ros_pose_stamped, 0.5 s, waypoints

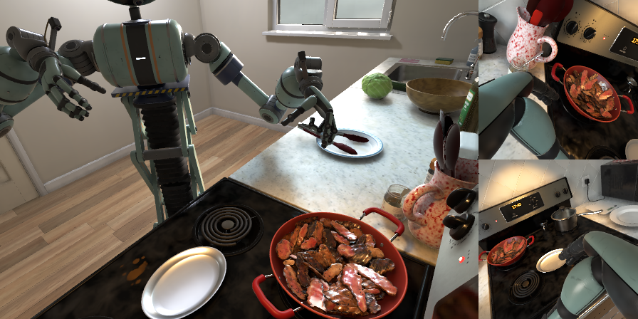R 457 -56 318, -3 73 -68, 100 -1 -5, 96, tips 15 -12 123, 21 106 124, 4 106 125, -13 107 122. L 511 463 195, 50 -65 -57, -64 -72 26, 96, tips 15 12 123, 23 -106 124, 6 -106 125, -10 -41 66. Camera 1143 236 518, -85 7 -52, 11 99 -6
right_pose: {position: {x: 0.4570, y: -0.0559, z: 0.3184}, orientation: {x: -0.661, y: -0.636, z: -0.265, w: 0.296}}
right_gripper: {position: 0.0960}
right_thumb: {thumb_x: 0.0149, thumb_y: -0.0120, thumb_z: 0.1231}
right_index: {index_x: 0.0211, index_y: 0.1056, index_z: 0.1242}
right_middle: {middle_x: 0.0039, middle_y: 0.1063, middle_z: 0.1253}
right_ring: {ring_x: -0.0126, ring_y: 0.1067, ring_z: 0.1216}
left_pose: {position: {x: 0.5114, y: 0.4631, z: 0.1954}, orientation: {x: 0.847, y: -0.259, z: 0.377, w: 0.271}}
left_gripper: {position: 0.0960}
left_thumb: {thumb_x: 0.0150, thumb_y: 0.0123, thumb_z: 0.1230}
left_index: {index_x: 0.0232, index_y: -0.1055, index_z: 0.1243}
left_middle: {middle_x: 0.0059, middle_y: -0.1061, middle_z: 0.1253}
left_ring: {ring_x: -0.0096, ring_y: -0.0405, ring_z: 0.0663}

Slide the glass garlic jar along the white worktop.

right_pose: {position: {x: 0.4569, y: -0.0557, z: 0.3186}, orientation: {x: -0.661, y: -0.636, z: -0.266, w: 0.297}}
left_pose: {position: {x: 0.5869, y: 0.4486, z: 0.1478}, orientation: {x: 0.903, y: -0.097, z: 0.329, w: 0.257}}
left_thumb: {thumb_x: 0.0150, thumb_y: 0.0119, thumb_z: 0.1231}
left_index: {index_x: 0.0231, index_y: -0.1056, index_z: 0.1243}
left_ring: {ring_x: -0.0096, ring_y: -0.0406, ring_z: 0.0663}
